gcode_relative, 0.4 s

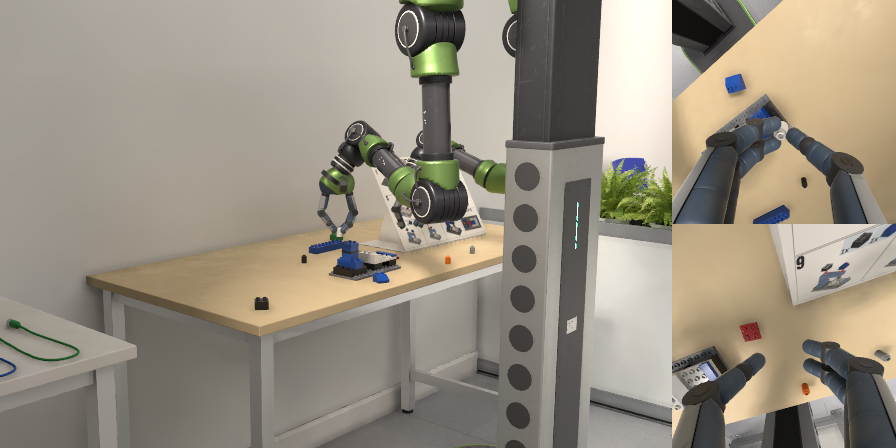R 422 -160 882, 0 0 -100, -25 -97 0, 40, tips 0 -29 145, 12 28 147, -12 28 147. L 387 188 919, -3 -1 -100, 65 76 -3, 5, tips 0 11 145, 12 -12 147, -12 -10 146. Base. Camera -1076 1775 1310, 67 -72 -17, -73 -68 0

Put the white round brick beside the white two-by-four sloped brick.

T1 G91 G1 X0.0 Y0.0 Z0.0 A0.0 B0.0 C0.0 S40.4
T2 G91 G1 X0.0 Y-99.0 Z-33.2 A-0.4 B0.4 C-15.4 S0.0
